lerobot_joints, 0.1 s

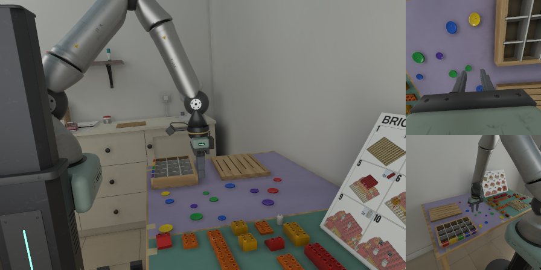R joints 69 36 -14 125 25 22 -10, 103 -406 69, 1 0 -100, 100 -7 1, 32. Torso joints 539. Base. Camera -727 -252 369, 96 -19 -21, -21 -98 -6
{"j1.pos": 68.9, "j2.pos": 36.2, "j3.pos": -14.5, "j4.pos": 124.5, "j5.pos": 24.7, "j6.pos": 21.8, "j7.pos": -9.8, "grip.pos": 29, "t1.pos": 538.6, "forward.pos": 0.0, "left.pos": 0.0, "turn_left.pos": 0.0}

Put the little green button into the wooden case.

{"j1.pos": 72.0, "j2.pos": 38.1, "j3.pos": -13.5, "j4.pos": 123.4, "j5.pos": 24.8, "j6.pos": 20.8, "j7.pos": -12.2, "grip.pos": 29, "t1.pos": 538.6, "forward.pos": -0.1, "left.pos": 0.0, "turn_left.pos": 0.0}
